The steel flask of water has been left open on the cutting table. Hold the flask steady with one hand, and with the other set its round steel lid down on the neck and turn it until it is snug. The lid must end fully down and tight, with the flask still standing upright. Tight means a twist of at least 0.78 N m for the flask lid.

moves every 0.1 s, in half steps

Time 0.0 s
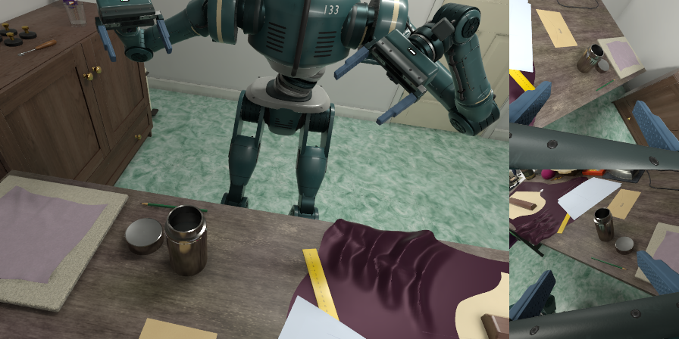C542 R448573420542559431414503449110e418600503 L555567380425556465441467574110e645591416

hold
R501502493 L497502495498502501500
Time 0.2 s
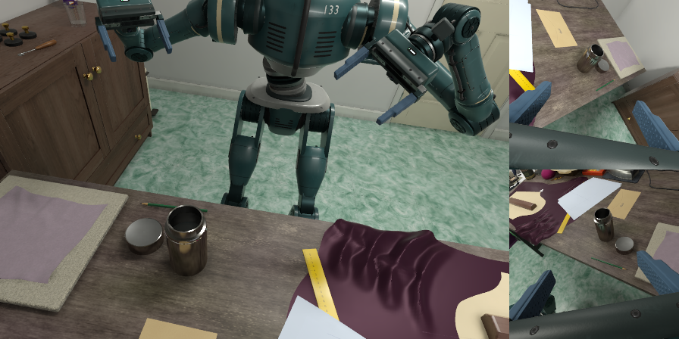C542 R448573420542559431414503449110e418600503 L555567380425556465441467574110e645591416

R500504482501498502500 L491506487496502500500
R500512464 L478514475494504501500
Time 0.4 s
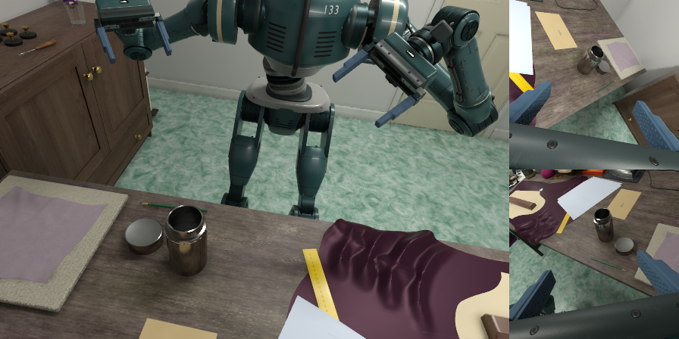C542 R448573417543559432414503449110e418599503 L553568378425555464442469575110e645592416

R501522444504498503500 L466522464490508503500
R500534428504498503500 L454534458487508502500
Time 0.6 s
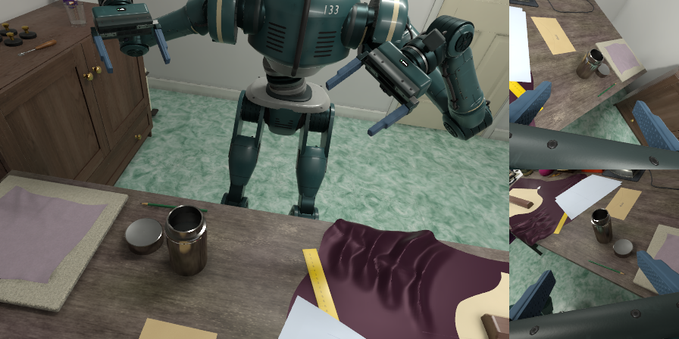C542 R448577410543561433415503448110e416595502 L549571374423553465445471578110e642594415

R499546420502496504500 L444546457487508502500
R499556418502496504500 L438552457487508502500
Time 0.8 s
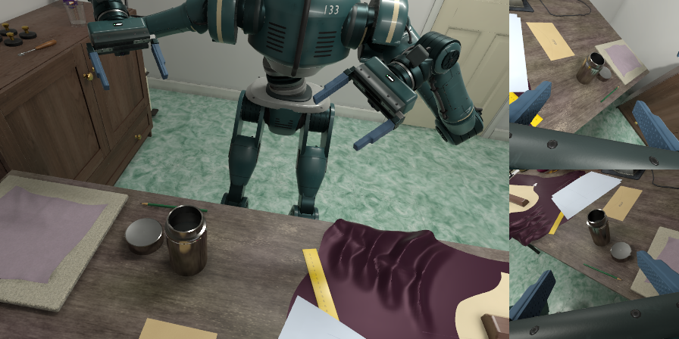C542 R448582401543562435416502446110e413590500 L543577369422551465447475581110e638597414

R499564418502498504500 L435556461487508502500
R498562429502498504500e477426480 L443554466487508502500
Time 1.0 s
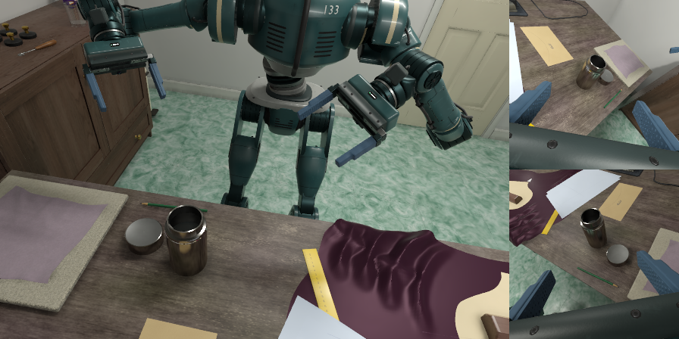C542 R448590392543563436416502446110e410583497 L536583365420549465450478584110e633601413

R500554446501498502500e479406481 L453544474490506503500
R500548455501498502500 L459538481492504502500
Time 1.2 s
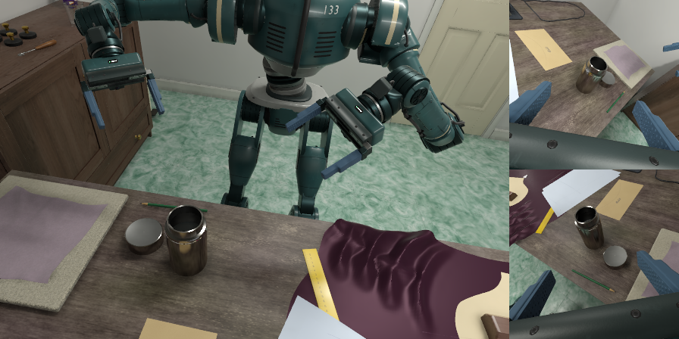C542 R449596387544564437417502445110e408572495 L531588362419548465452481586110e629604413

R498548456501498502500e495342460 L459538481492504502500
R493552452499498503500e508376433 L456542480492506502500
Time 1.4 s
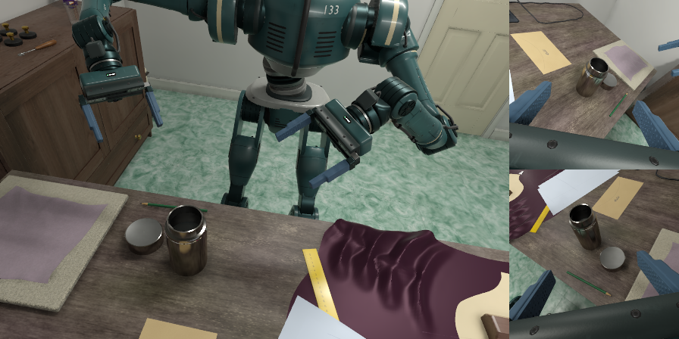C542 R448601382543565438417502444110e407554491 L526592360418546466454484587110e626606413

R501562448501498502500e512428418 L453546479492506502500
R501568445501498502500e514464412 L446552478490508503500
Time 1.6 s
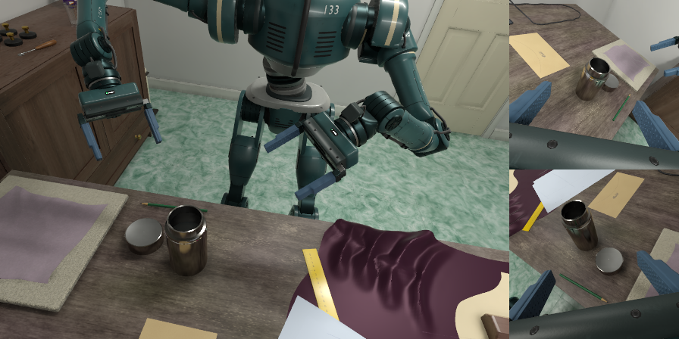C542 R448608376543566438417501444110e409546481 L521597357417544466456486589110e622608413

R502578443502498504500e515490407 L439558477487508502500
R505586444502498504500e515520410 L436560476487508502500
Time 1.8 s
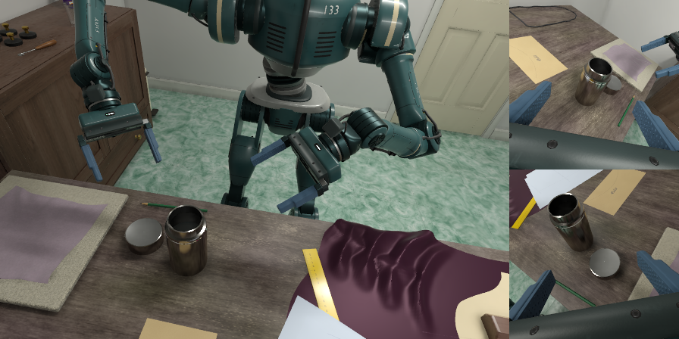C542 R448617370543567439418501443110e410544471 L513604354416542467460490591110e617610413

R508586449501496502500e515534419 L440560479489508501500
R509570460501496502500e518524430 L452550484490506503500
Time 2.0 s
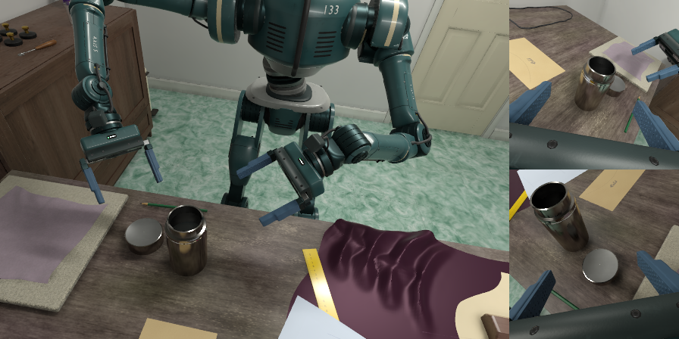C542 R449627365543568441419501441110e412548462 L507611352414541468463494593110e612612413

R511548472501498502500e522504442 L466534490492506502500
R511536481501498502500e528484445 L474524493494506501500
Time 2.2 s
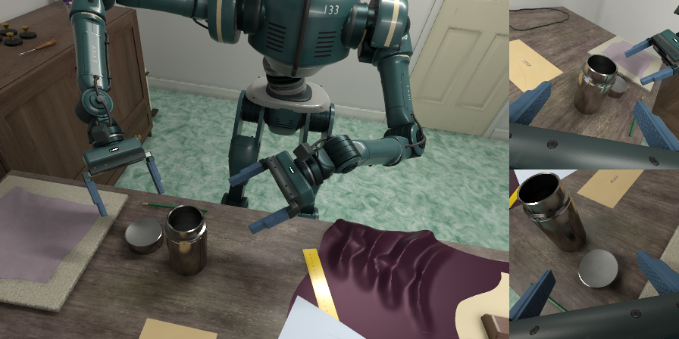C542 R450631362543568442419501441110e415549455 L504614351413539469465496594110e609613413

R508532485e531482446 L477520494494504501500
R506526486501500502500e530482453 L481518494494502501500
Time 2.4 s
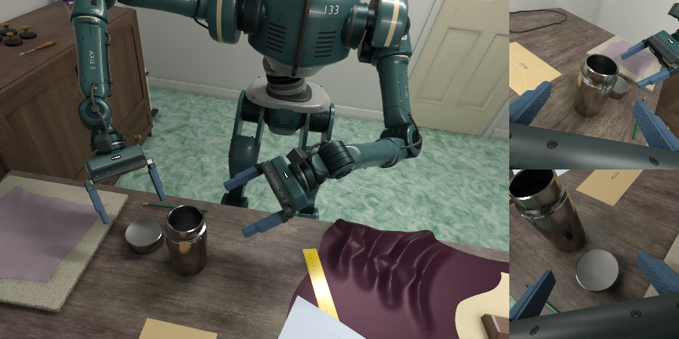C542 R451634361543569442420500440110e418546449 L502616350413539469466498594110e606613413

R504520491e526486462 L487514496496502500500
Re514494479 L493506499498502501500
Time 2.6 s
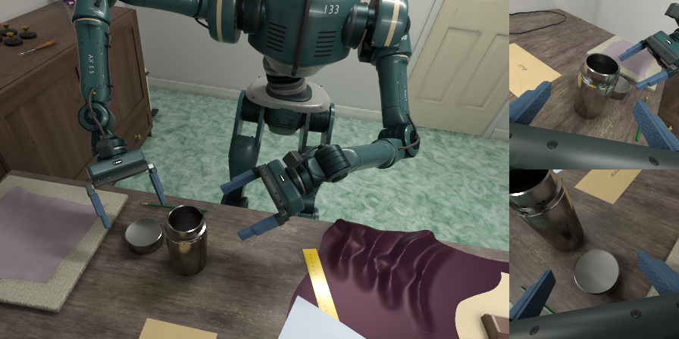C542 R451637360543570442420500440110e421545445 L500618350413538469467500594110e605613413

R502502499
hold
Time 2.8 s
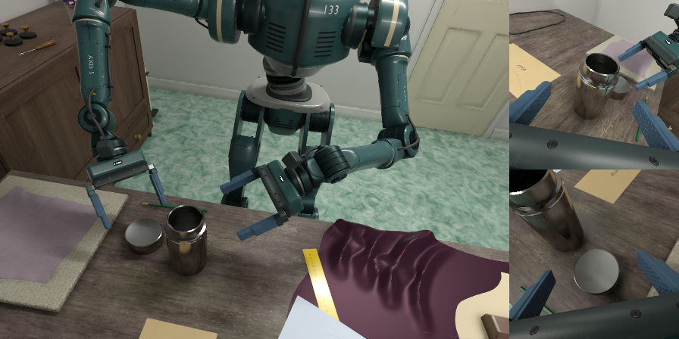C542 R451637360543570442420500440110e422545444 L500618350412538470467500594110e605614413

hold
hold
R496496500
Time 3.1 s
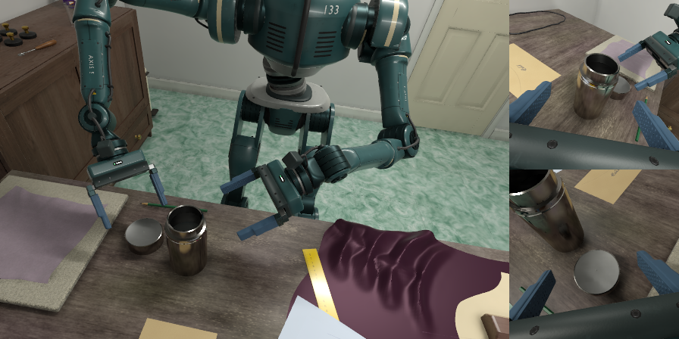C542 R451637360543570442420500440110e422545444 L500617350413538470467500594110e605613413

R485488501498500501500
R471478506496500502500
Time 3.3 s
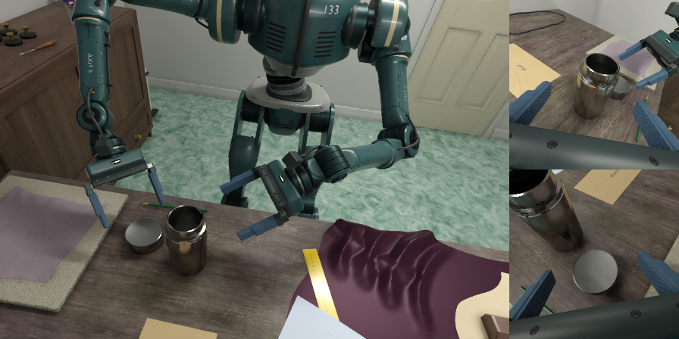C542 R450635360543569442420500440110e421544445 L500617350413538470467500594110e605613413

R460470509494502501500e481492534
R450464512494502501500e476494546
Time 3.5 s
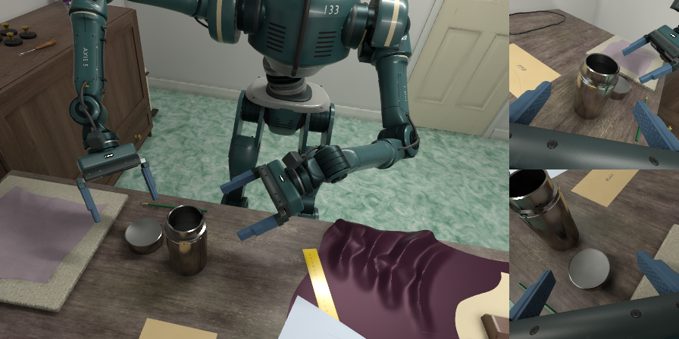C542 R446632361542568440419498441110e419543449 L500617350412538470467500594110e605613413

R444458517494502501500e477490552
R437454525494504501500e474494560
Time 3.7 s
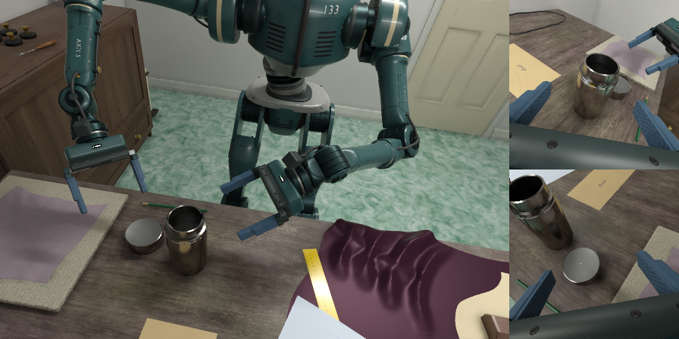C542 R439627363541567438419496442110e417542454 L500618350413538470467500594110e605613413

R434454534493504499500e473498570
R431458542e474506576
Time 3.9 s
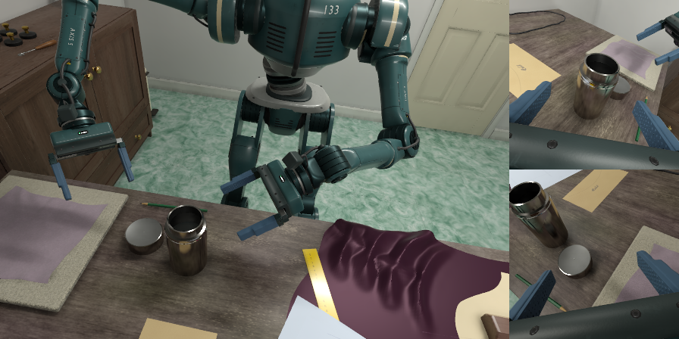C542 R434623365540566436418495443110e414542462 L500618350412538470467500594110e605613413

R434466547496504500500e476514580
R437476552496504497500e478526581
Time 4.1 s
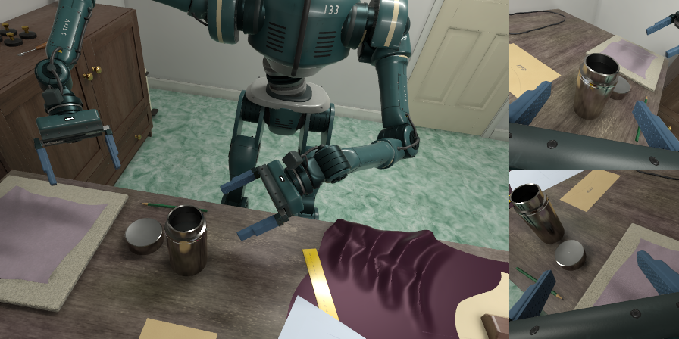C542 R426619370540564435418494444110e411543471 L500617350412538470467500594110e605613413

R448486556498504496500e480540580
R457500556500504496500e484552575
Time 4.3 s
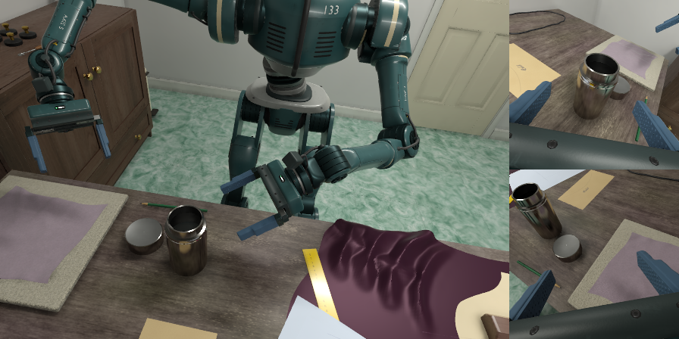C542 R418616377539562433416494446110e408547480 L500617350412538470467500594110e605613413

R471514553502502495500e490564568
R483528547505500493500e494578559
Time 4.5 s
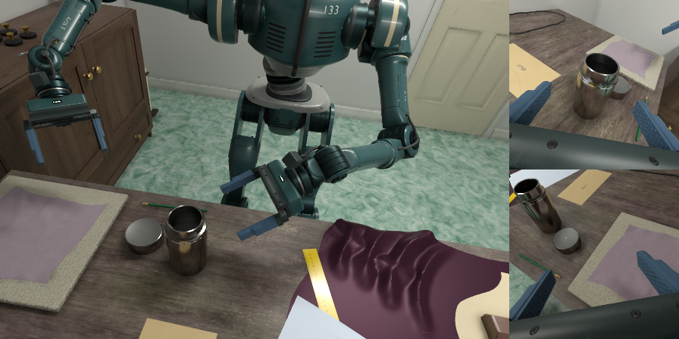C542 R415617383540562432416496446110e407554488 L500618350412538470467500594110e605614413

R498536535505500493500e500586545
R512544523506500495500e506594530
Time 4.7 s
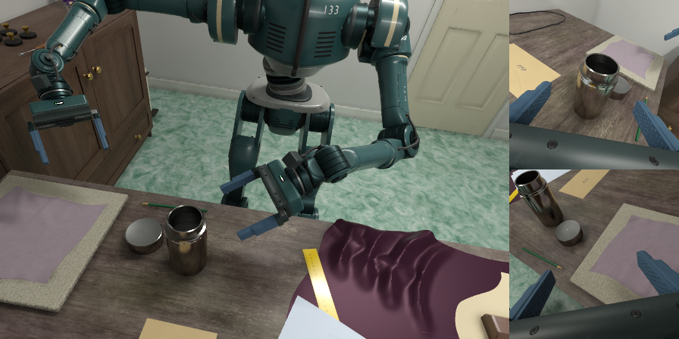C542 R414621387542562434416500446110e407564493 L500617350412538470467500594110e605614413

R527548509506498495500e512596514
R538546492506496495500e516594496
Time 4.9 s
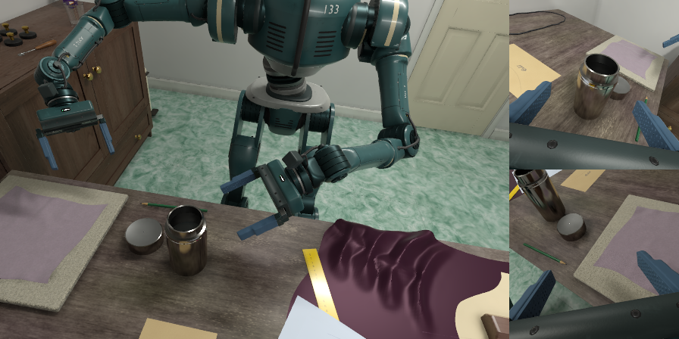C542 R416625388543562435416502446110e408575495 L500617350413538470467500594110e605613413

R545546479507496496500e520590481
R553538468506496499500e524586468
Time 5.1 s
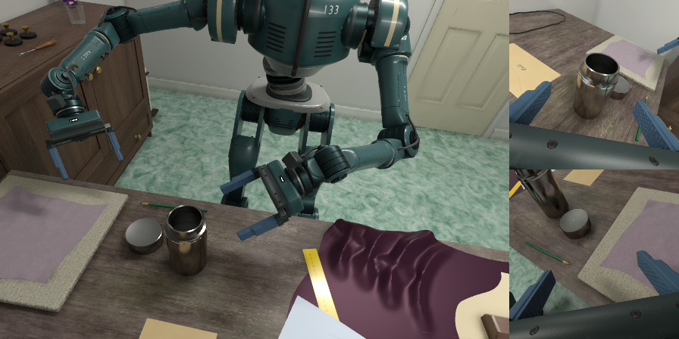C542 R422631386546563438417505444110e410585493 L500618350413538470467500594110e605614413

R560528458505496502500e527578457
R560520451506496504500e530568449
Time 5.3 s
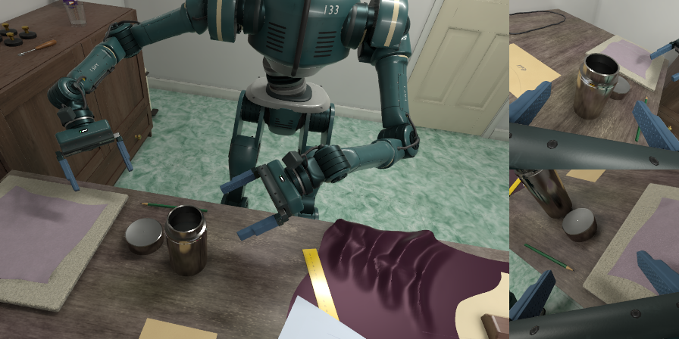C542 R429634382547565440418506443110e414594489 L500617350413538470467500594110e605613413

R560512447505496504500e530556444
R558502446503496505500e529546443
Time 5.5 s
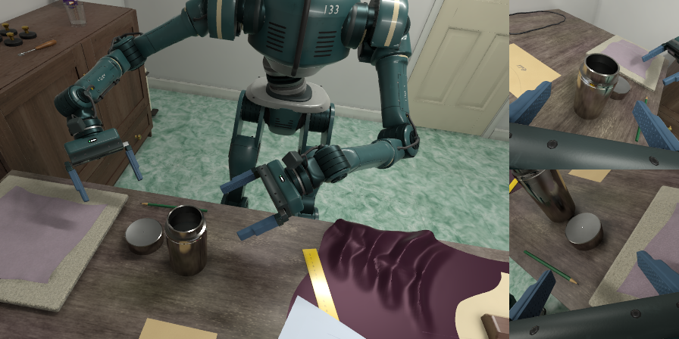C542 R435636376547567442419506442110e417600482 L500617350413538469467500594110e605613413

R554494448501498506500e528538445
R550490452499498507500e526528451
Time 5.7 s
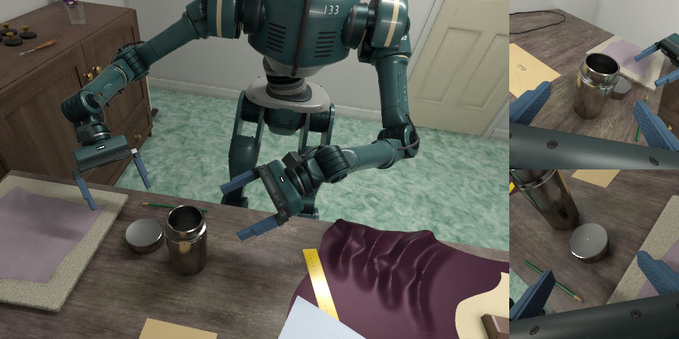C542 R442635370546568443419504441110e420605476 L500618350413538470467500594110e605614413

R544488459498498505500e525520456
R536486466498500505500e519514463
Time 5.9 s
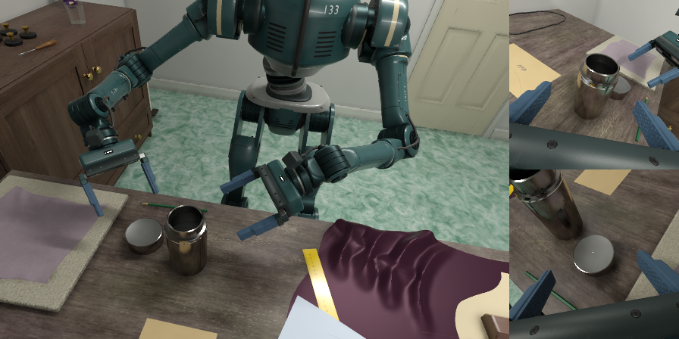C542 R447634365545569443420502440110e423607471 L500617350413538469467500594110e605613413

R527488473e514510470
R518492482499500503500e511506481
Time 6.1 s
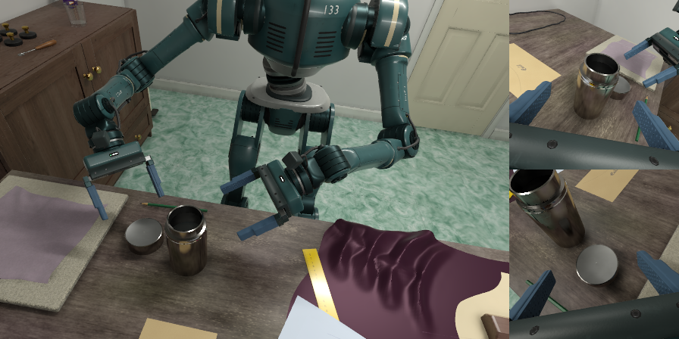C542 R449633363543569442420501440110e425608468 L500618350413538470467500594110e605614413

R507496492
hold
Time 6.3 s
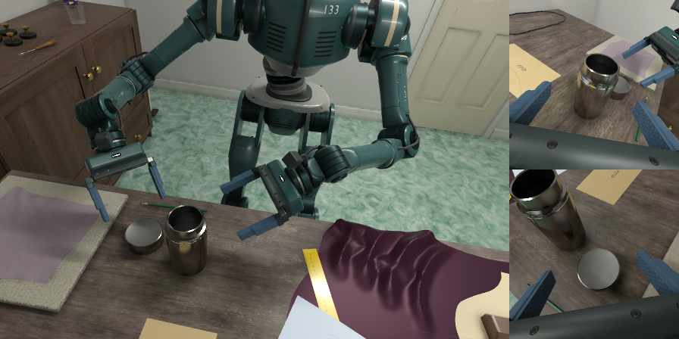C542 R451632361543570442420500440110e426608466 L500617350413538470467500594110e605613413

hold
R504506495 L495514498497502504500
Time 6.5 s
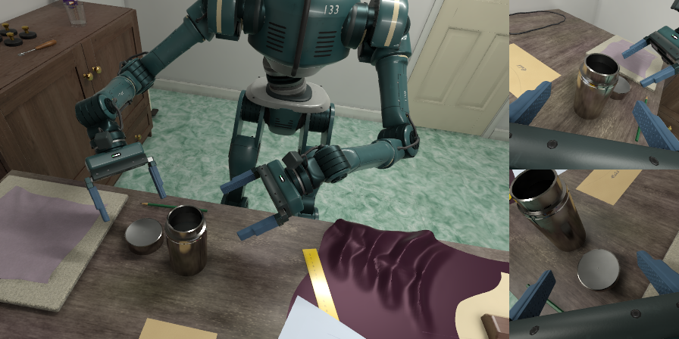C542 R451632361543570442420500440110e426608466 L500617350413538470467500594110e605613413

R508514489 L487528496497502508500
R511526486 L475544495497502513500
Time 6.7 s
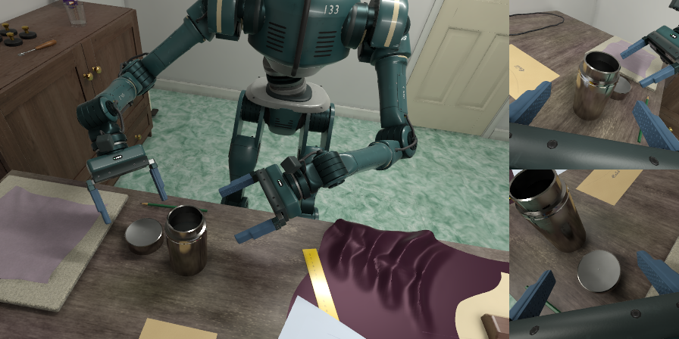C542 R452633360543569442420500440110e426609465 L499621349411535470468500595110e604615414

R511536486 L467554492496504513500
R509542487 L460556491496504513500
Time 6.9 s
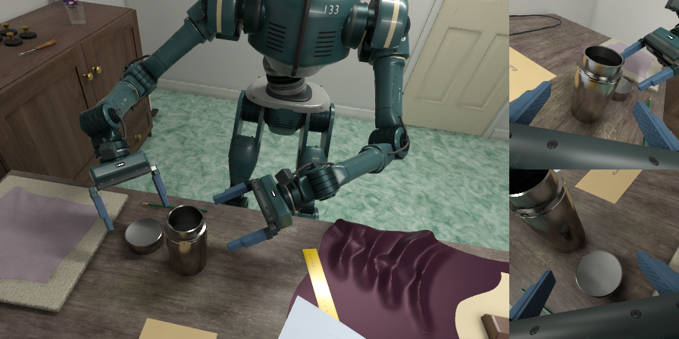C542 R453637359543569442420500440110e428610464 L495627348409530471469500595110e600617416

R506544490 L454552490496504513500
R507542492 L447546489496504513500
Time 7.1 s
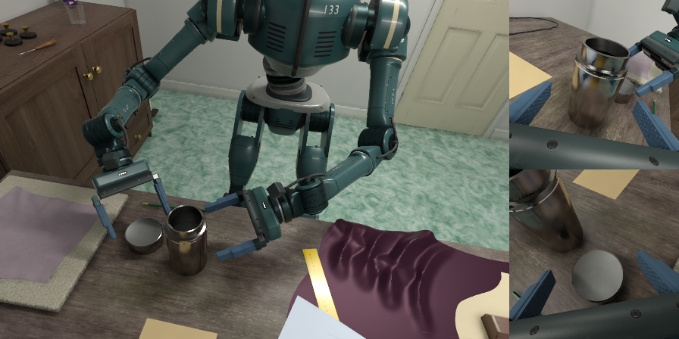C542 R454641357543569442420500440110e430612463 L491631347408526472470499596110e592618417

R505538493 L444538486496504513500
R504534495 L446526487495504512500
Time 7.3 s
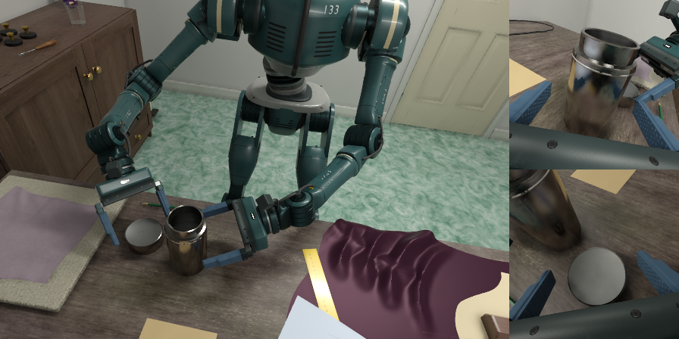C542 R455646356543569442420500440110e431613463 L484637345406519473473499596110e582618419

R502528499 L452514489495504512500
R501518497 L464506491496504509500
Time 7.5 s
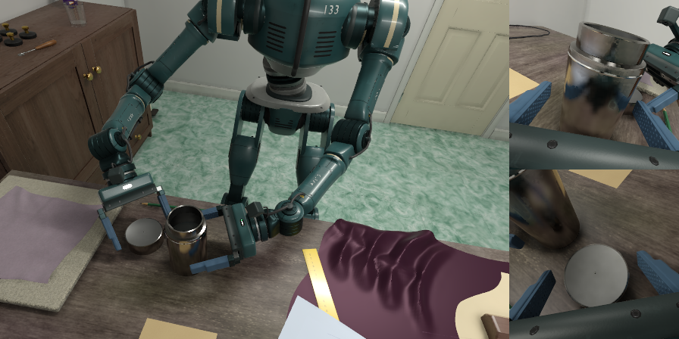C542 R455650356543569442420500440110e432614463 L478639344404514475474500597110e573614418

R501512497 L476502497496502506500
hold
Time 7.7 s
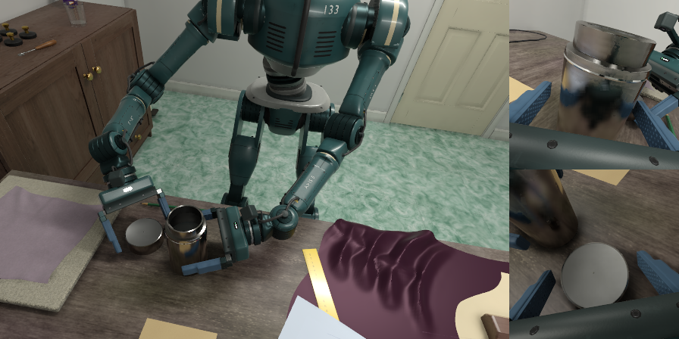C542 R455651356543569442420500440110e433615462 L475639344404511476475500597110e568610417

L497500499501500502500
R500500500
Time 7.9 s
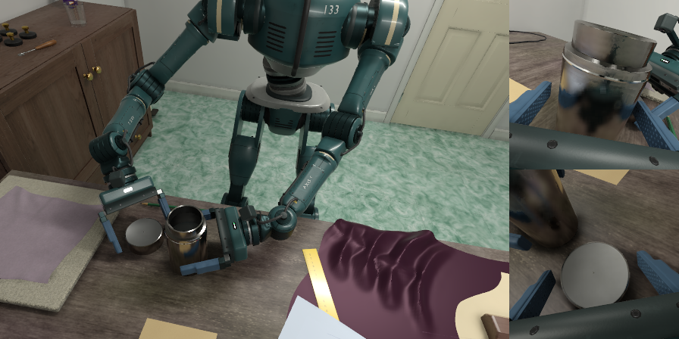C542 R455651356543569442420500440110e433615463 L475639344404510476475500597110e567609417

R500500500500498500460 L500502500500500500460
R500500500500498500460 L502502499499500498460
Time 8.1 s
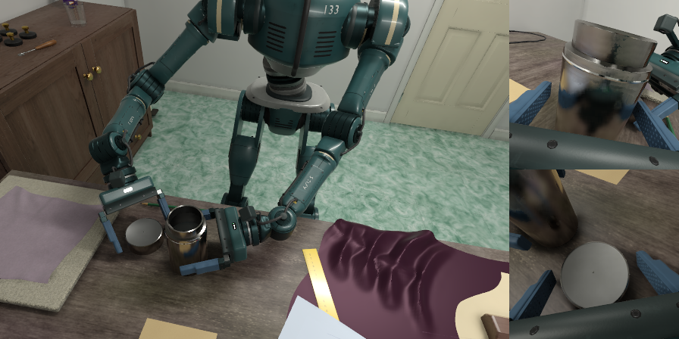C542 R455651356543569442420500440104e433615462 L475639344404510476476500597107e567609417

R500500500500500500460 L502500499500500500460
R500500500500502500460 L500500500500500500460
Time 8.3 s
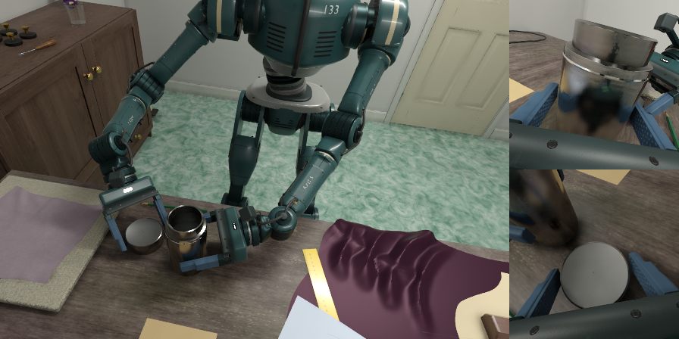C542 R455651356543569442420500440086e433615462 L475639344404510476476500597089e567609416

R500500500500500500460 L498500501500500500460
R500500500500500500490 L500500500500500500460
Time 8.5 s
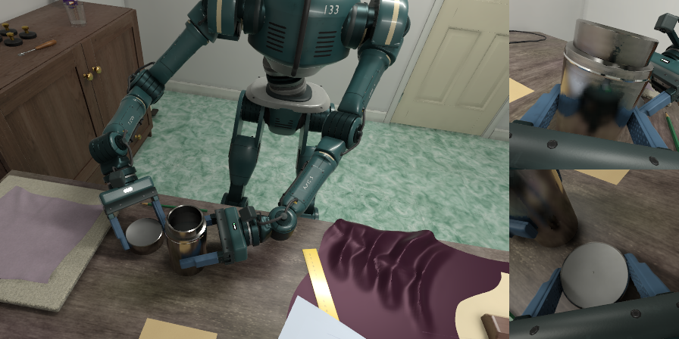C542 R455651356543569442420500440079e433615462 L475639344404510476475500597079e567609416

R500500500502500499490 L500500500500500500490
R500500500500500500490 L500500500500500500490
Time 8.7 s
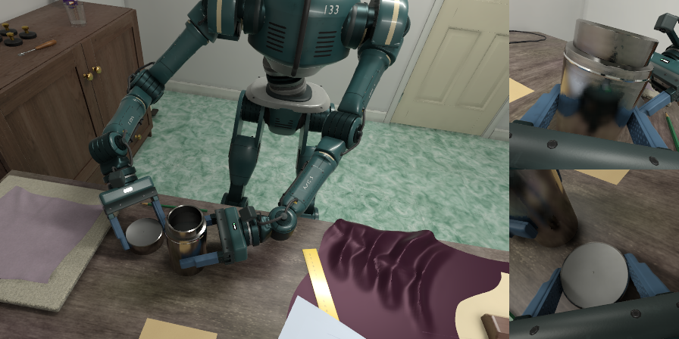C542 R455651356543570443420500440079e433614462 L475639344404510476475500597079e567609416

R500500500500500500500 L500500500500500500490
hold
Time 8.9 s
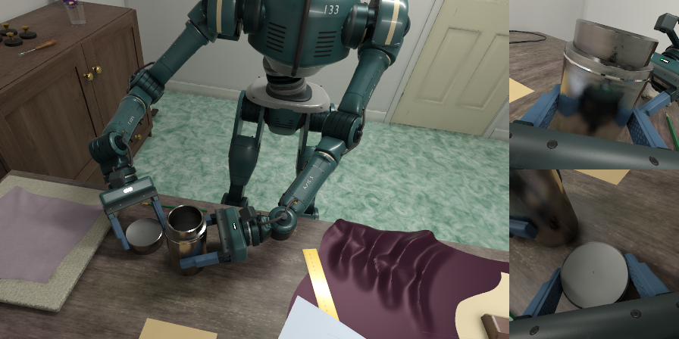C542 R455651356543569442420500440079e433615462 L475639344404510476475500597079e567609416

R500500500
hold
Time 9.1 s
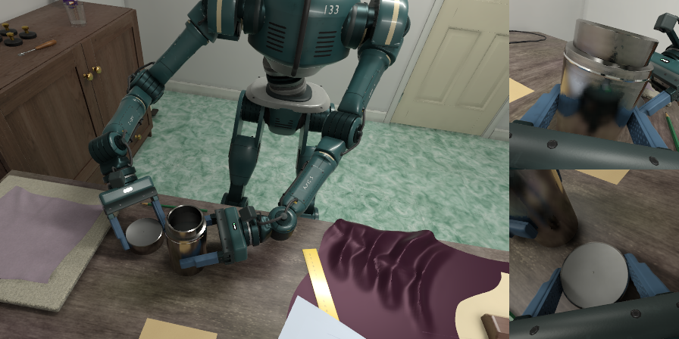C542 R455651356543570443420500440079e433614462 L475639344404510476475500597079e567609416

hold
R501486502500494500500
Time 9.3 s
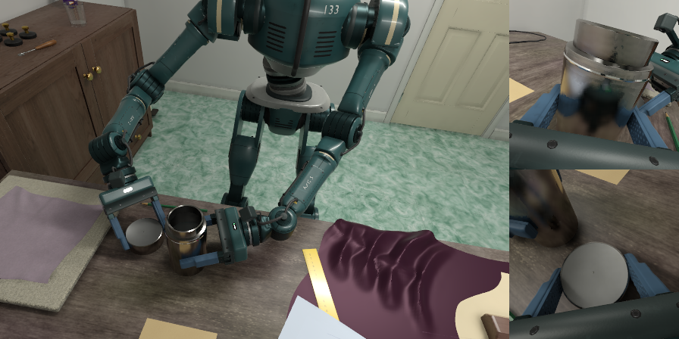C542 R455651356543570443420500440079e433614462 L475639344404510476475500597079e567609416

R499468503500486500500
R497442504500480500500
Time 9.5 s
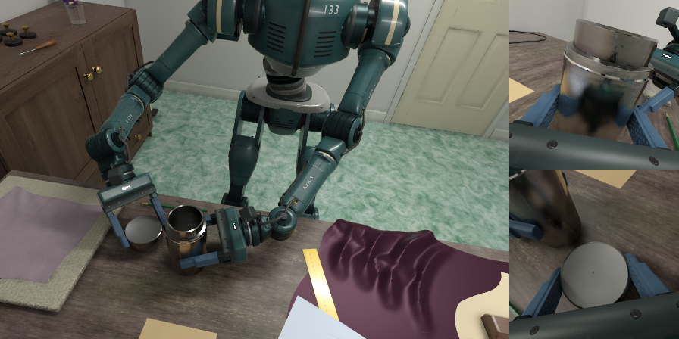C542 R455649356545570444422500438079e432613461 L475639344404510476475500597079e567609416

R498422505500476500500
R499406507500474500500e486468473
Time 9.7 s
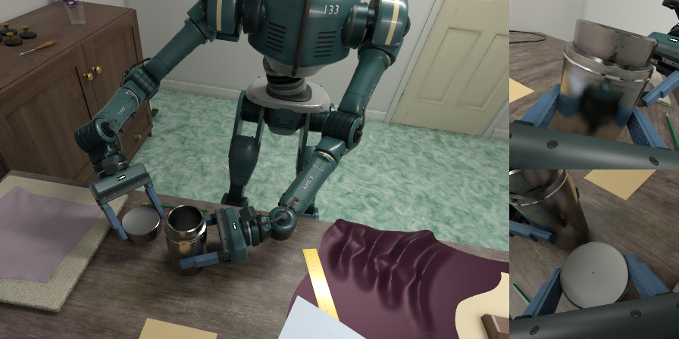C542 R455640357551570449429500430079e429609459 L475639344404510476475500597079e567609416

R503398505499474498500
R509396500499474498500
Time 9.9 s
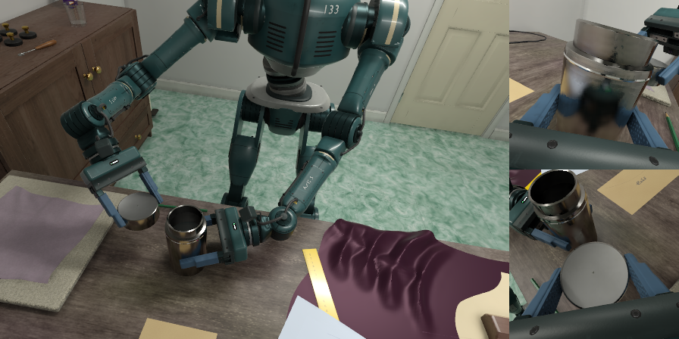C542 R455628357556569454436500423079e428606456 L475639344404510476475500597079e567609416

R520400494500474500500
R543416483500474500500
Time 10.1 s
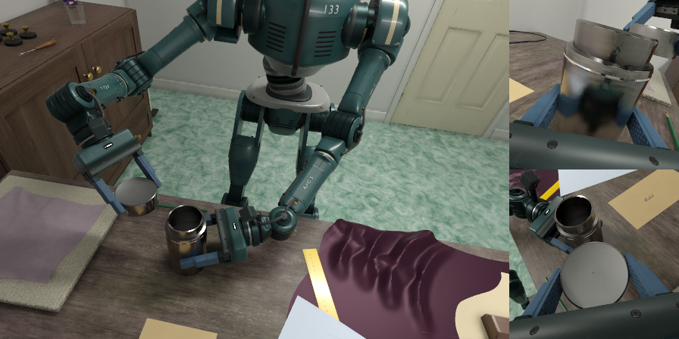C542 R457617357560569460445500417079e428601450 L475639344404510476475500597079e567609416

R564438472500474500500
R576470464500474500500
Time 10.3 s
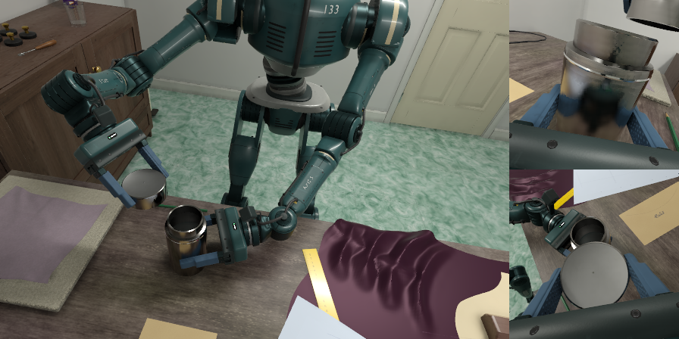C542 R462611355563569465451500413079e431597443 L475639344404510475475500597079e567609416

R578498463500474500500
R570512466500476500500
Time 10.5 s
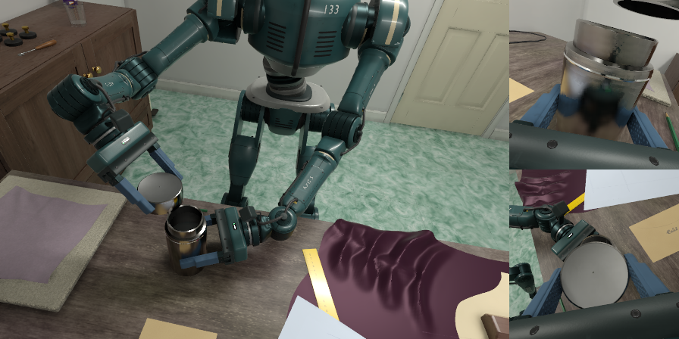C542 R472610350567569473463500407079e436595436 L475639344404510476475500597079e567609416

R558514473500478500500
R541512484500482500500
